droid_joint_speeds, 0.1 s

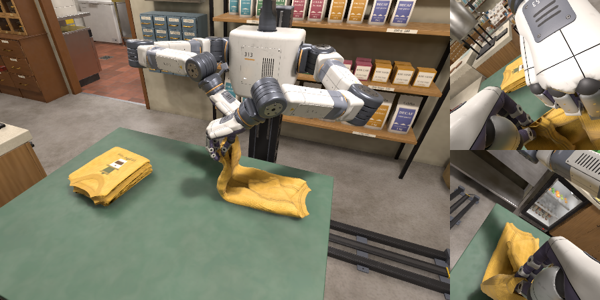R joints 98 31 -90 103 103 -56 -9, 487 22 168, 1 0 -100, 17 98 0, 0, tips 14 37 124, 22 49 125, 4 49 126, -13 47 122, -27 49 109. L joints 83 27 -70 77 104 -69 -35, 605 23 167, 1 -9 -100, -14 99 -9, 0, tips 17 -39 125, 22 -53 127, 3 -49 126, -13 -47 122, -27 -49 109. Torso joints 582. Base. Camera 1149 258 592, -76 -31 -58, -37 93 0

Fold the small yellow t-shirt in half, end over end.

[0.08, -0.27, -0.04, -0.14, -0.03, -0.11, 0.16, 1.00, 0.000, 0.000, 0.000, 0.000, 0.000, 0.000, 0.000, 0.000, 0.000, 0.000, 0.000, 0.000, 0.000, 0.000, 0.000, -0.10, 0.17, 0.13, 0.06, 0.12, -0.01, -0.12, 1.00, 0.000, 0.000, 0.000, 0.000, 0.000, 0.000, 0.000, 0.000, 0.000, 0.000, 0.000, 0.000, 0.000, 0.000, 0.000, 0.000, 0.000, 0.000, 0.00]
